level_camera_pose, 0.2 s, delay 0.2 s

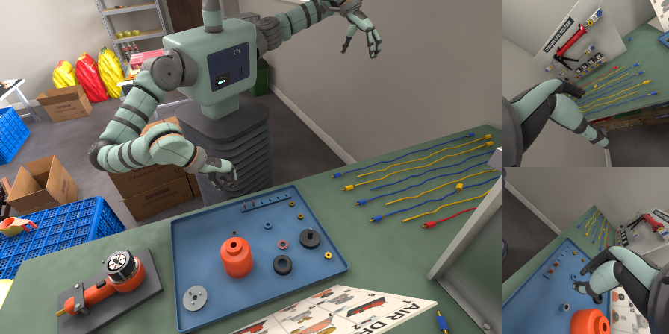R -112 452 471, 3 100 2, 98 -3 21, 7, tips 13 25 105, 13 53 105, 6 37 62. L 310 247 813, 0 100 0, -68 0 74, 81, tips 13 10 103, 18 -89 104, 3 -90 105. Base. Camera 609, -6 64 77, 100 10 0
R472613368503600502598497521007t500500500i500500500m500500500 L577562453500600500432500574081t500500500i500500500m500500500 B500500500

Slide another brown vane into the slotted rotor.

R486626378501600500596499528007t500499500 L578562453
